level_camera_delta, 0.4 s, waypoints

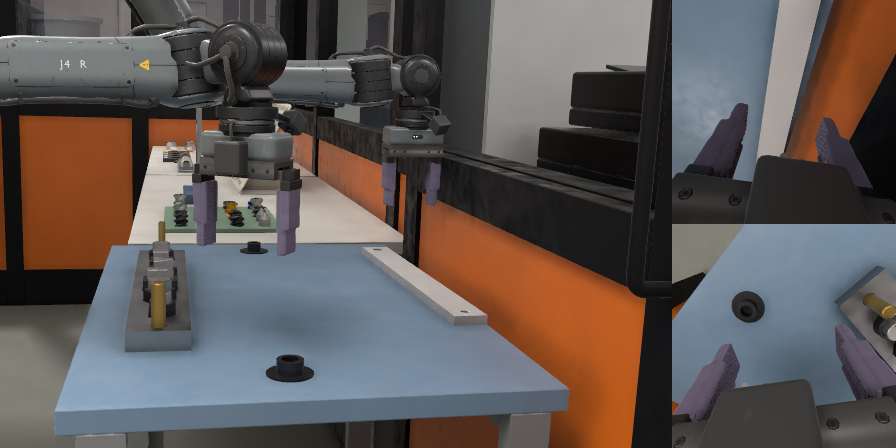R -98 180 932, 0 100 0, -92 0 39, 94. L 135 192 1413, 0 100 0, 97 0 24, 67. Base. Camera 333, 1 17 99, 100 -3 0

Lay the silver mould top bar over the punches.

R500500500 L509543463500500500500 B500500500
